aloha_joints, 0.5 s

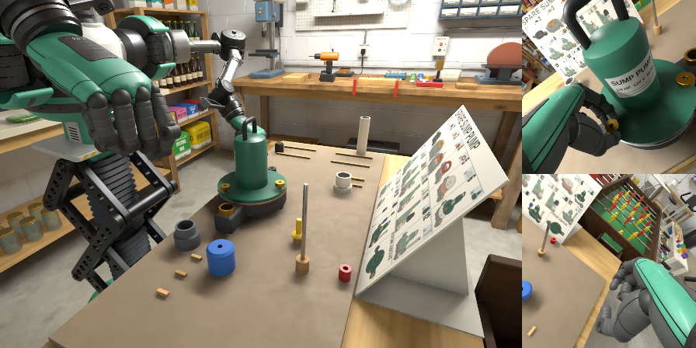R joints 86 73 -63 100 78 -75 22, 535 -359 1125, 0 1 -100, 100 7 0, 14, tips 18 26 107, 17 68 108, 7 43 74, -10 41 66, -22 39 60. L joints 98 58 -116 130 32 -55 91, 436 113 912, 6 -15 -99, -99 10 -7, 15, tips 15 -30 124, 24 -60 125, 5 -60 125, -10 -40 61, -21 -40 55. Torso joints 290. Base. Camera 793 -582 1254, -38 82 -43, 91 41 -3
[1.705, 1.017, -2.028, 2.270, 0.556, -0.956, 1.592, 0.16, 0.015, -0.030, 0.124, 0.024, -0.060, 0.125, 0.005, -0.060, 0.125, -0.010, -0.040, 0.061, -0.021, -0.040, 0.055, 1.504, 1.280, -1.091, 1.744, 1.359, -1.310, 0.378, 0.15, 0.018, 0.026, 0.107, 0.017, 0.068, 0.108, 0.007, 0.043, 0.074, -0.010, 0.041, 0.066, -0.022, 0.039, 0.060, 0.290, 0.000, 0.000, 0.000]

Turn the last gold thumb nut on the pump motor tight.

[1.745, 1.054, -2.070, 2.258, 0.577, -0.822, 1.480, 0.00, 0.015, -0.038, 0.122, 0.024, -0.057, 0.124, 0.005, -0.057, 0.124, -0.010, -0.040, 0.058, -0.021, -0.040, 0.053, 1.504, 1.279, -1.092, 1.743, 1.358, -1.310, 0.378, 0.15, 0.018, 0.026, 0.107, 0.018, 0.067, 0.108, 0.007, 0.043, 0.074, -0.010, 0.040, 0.066, -0.022, 0.039, 0.060, 0.290, 0.000, 0.000, 0.000]
